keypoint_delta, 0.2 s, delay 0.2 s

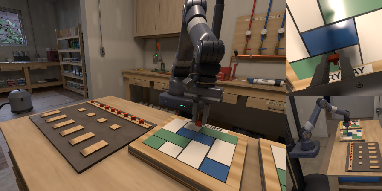R 196 211 450, -1 100 0, -78 -1 62, 21. Base. Camera 290, 0 27 96, 100 -2 0

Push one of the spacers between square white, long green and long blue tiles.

R501517500484500512517501486 B500500500
